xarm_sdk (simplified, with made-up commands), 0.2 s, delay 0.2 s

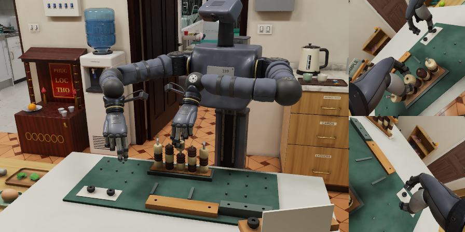R 666 -156 132, 0 0 -100, 82 57 0, 42, tips 15 18 125, 24 75 125, 7 75 126, -10 40 66, -22 39 59. L 518 -12 135, 0 0 -100, -100 1 0, 25, tips 15 -25 124, 23 -65 125, 6 -64 126, -10 -43 56, -22 -42 51. Base. Camera 1493 432 630, -85 -40 -35, -43 90 -2
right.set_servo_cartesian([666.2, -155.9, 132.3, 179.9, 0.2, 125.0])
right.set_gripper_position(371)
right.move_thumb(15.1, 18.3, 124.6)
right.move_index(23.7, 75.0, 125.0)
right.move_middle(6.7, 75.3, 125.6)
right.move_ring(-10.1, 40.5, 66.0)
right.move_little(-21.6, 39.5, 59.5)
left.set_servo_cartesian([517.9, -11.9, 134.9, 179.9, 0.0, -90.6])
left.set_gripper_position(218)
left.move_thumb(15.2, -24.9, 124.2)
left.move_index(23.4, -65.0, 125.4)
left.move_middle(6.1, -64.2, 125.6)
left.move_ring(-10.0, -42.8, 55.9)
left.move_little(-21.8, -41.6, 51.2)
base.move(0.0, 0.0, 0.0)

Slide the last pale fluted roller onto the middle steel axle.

right.set_servo_cartesian([666.3, -155.8, 132.3, 179.9, 0.2, 125.0])
right.set_gripper_position(373)
right.move_thumb(15.2, 18.7, 124.6)
right.move_index(23.6, 75.0, 124.9)
right.move_middle(6.7, 74.5, 125.6)
right.move_ring(-10.2, 40.4, 65.7)
right.move_little(-21.0, 39.6, 58.9)
left.set_servo_cartesian([518.1, -11.7, 115.7, 180.0, 0.0, -90.6])
left.set_gripper_position(88)
left.move_thumb(14.7, -32.5, 122.7)
left.move_index(23.4, -61.7, 124.7)
left.move_middle(6.1, -60.3, 124.1)
left.move_ring(-9.9, -42.4, 55.9)
left.move_little(-21.4, -41.4, 51.4)
base.move(0.1, 0.0, 0.0)
